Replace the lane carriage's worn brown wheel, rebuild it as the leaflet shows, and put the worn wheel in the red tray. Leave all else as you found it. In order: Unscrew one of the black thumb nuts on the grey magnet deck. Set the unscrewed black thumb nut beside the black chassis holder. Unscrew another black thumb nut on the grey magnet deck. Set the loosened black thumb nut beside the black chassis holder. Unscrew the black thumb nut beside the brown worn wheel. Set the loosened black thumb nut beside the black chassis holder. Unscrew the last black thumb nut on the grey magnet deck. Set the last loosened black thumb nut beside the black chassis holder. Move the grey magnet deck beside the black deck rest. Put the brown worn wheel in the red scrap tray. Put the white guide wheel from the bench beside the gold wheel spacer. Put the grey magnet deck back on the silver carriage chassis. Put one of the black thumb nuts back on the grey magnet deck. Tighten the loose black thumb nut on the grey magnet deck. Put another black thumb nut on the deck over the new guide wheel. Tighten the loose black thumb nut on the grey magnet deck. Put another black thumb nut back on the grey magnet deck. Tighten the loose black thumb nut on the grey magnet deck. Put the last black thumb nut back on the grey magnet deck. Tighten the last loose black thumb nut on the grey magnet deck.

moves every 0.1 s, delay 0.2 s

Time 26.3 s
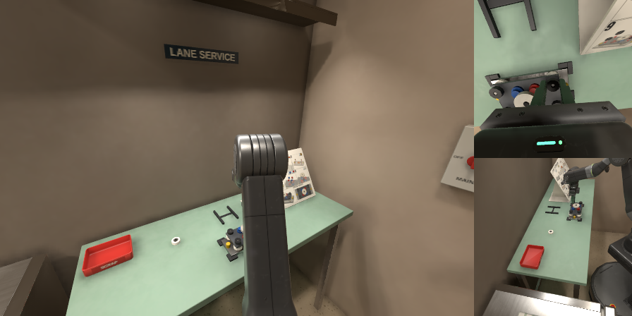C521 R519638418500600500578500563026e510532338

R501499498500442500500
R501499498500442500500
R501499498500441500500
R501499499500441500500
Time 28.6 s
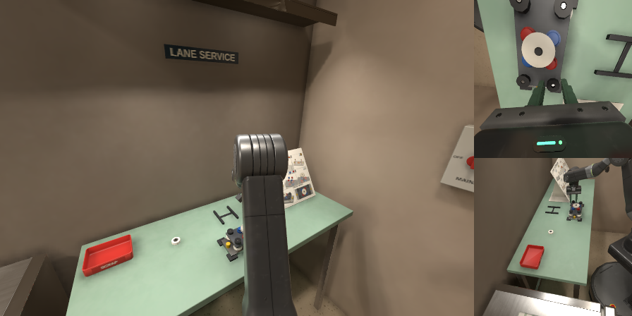C521 R519638418500600500450500587033e510532338

R501500499500559500500
R501500499500559500500
R500499499500559500500
R500499499501559500500
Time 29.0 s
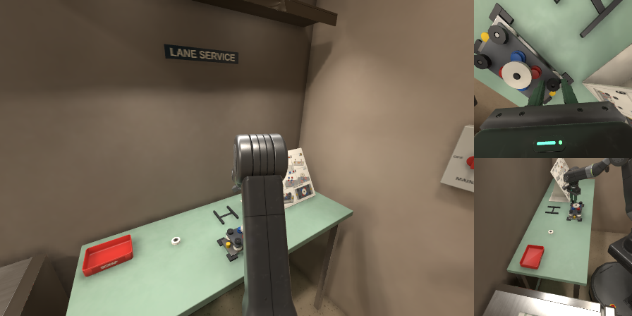C521 R519638418500600500537500593033e510533338

R500499499501558500500
R500499499500558501500
R500499499500559501500
R501500499500559500500
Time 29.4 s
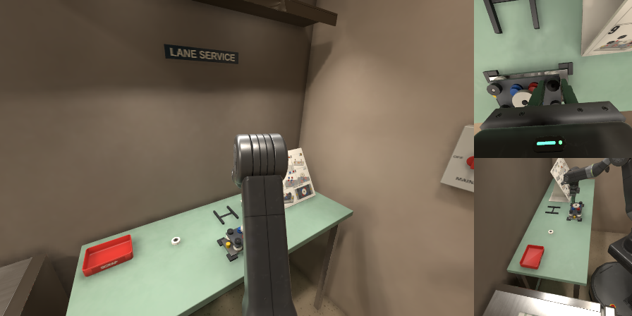C521 R519638418500600500595500530033e510532338

R500499499500559500467
R500499499500559501500
R500499499500554501500
R501500499500533500500
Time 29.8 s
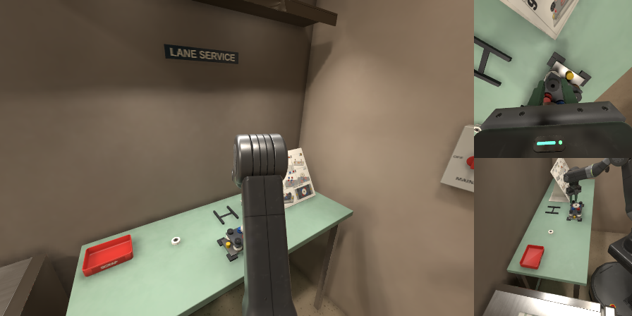C521 R519638418500600500583500444033e510532338

R501500499500507500500
R501499499500476500500
R501499499500452500500
R501499499501443500500
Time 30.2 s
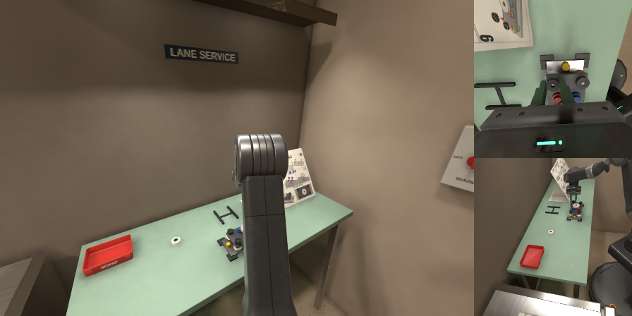C521 R519639419500600500560500420025e510534339

R500499499501442499500
R500499499500441499500
R500499499500441500500
R500499499500442500500
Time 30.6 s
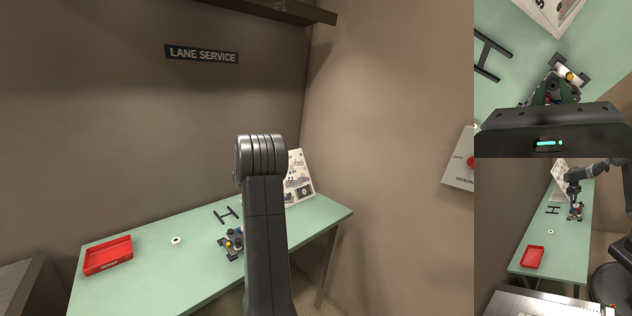C521 R519639419500600500600500493025e510534339

R500499499501442500500
R500499499501441500500
R500499499500441499500
R500499499500441499500
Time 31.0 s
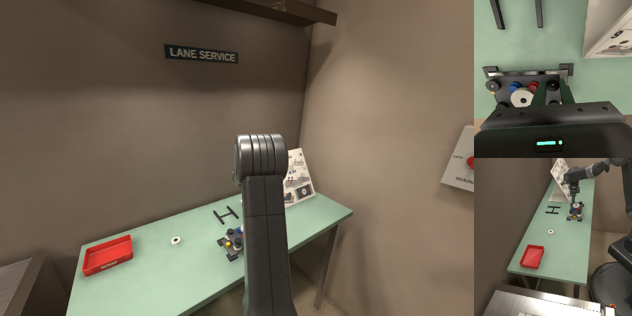C521 R519638418499600500569500573025e510532338

R500499499501442500500
R500499499501442500500
R500499499501441500500
R500499499500441500500
